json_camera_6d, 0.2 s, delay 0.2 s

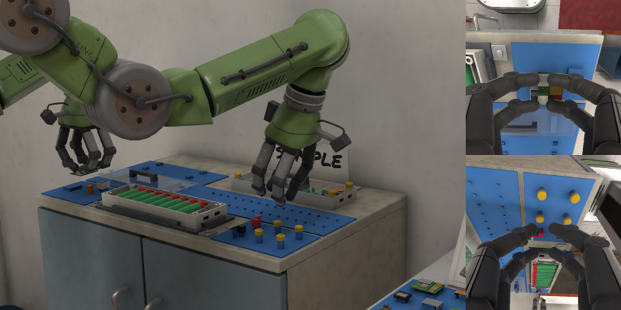R 69 56 1204, -23 88 43, -55 24 -80, 13, tips 18 -14 147, 18 14 147, -18 14 147, -18 -14 147. L -283 32 1481, 3 97 25, -76 -14 63, 7, tips 18 11 131, 18 -12 131, -18 -12 131, -18 11 131. Base. Camera 427, -4 -97 -24
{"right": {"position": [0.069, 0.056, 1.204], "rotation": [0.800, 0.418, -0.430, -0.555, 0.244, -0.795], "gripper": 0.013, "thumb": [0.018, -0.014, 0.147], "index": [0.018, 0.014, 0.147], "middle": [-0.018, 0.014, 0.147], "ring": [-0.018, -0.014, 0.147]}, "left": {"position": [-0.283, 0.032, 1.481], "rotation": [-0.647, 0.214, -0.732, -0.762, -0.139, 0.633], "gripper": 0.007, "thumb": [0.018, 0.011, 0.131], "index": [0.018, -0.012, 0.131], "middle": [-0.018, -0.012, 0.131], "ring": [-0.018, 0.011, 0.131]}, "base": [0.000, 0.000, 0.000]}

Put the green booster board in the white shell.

{"right": {"position": [0.080, 0.057, 1.196], "rotation": [0.732, 0.458, -0.505, -0.642, 0.212, -0.737], "gripper": 0.013, "thumb": [0.018, -0.014, 0.147], "index": [0.018, 0.015, 0.147], "middle": [-0.018, 0.014, 0.147], "ring": [-0.018, -0.015, 0.147]}, "left": {"position": [-0.199, 0.045, 1.410], "rotation": [-0.648, 0.210, -0.733, -0.761, -0.134, 0.635], "gripper": 0.000, "thumb": [0.018, 0.007, 0.128], "index": [0.018, -0.003, 0.126], "middle": [-0.018, -0.002, 0.126], "ring": [-0.018, 0.002, 0.126]}, "base": [0.000, 0.000, 0.000]}
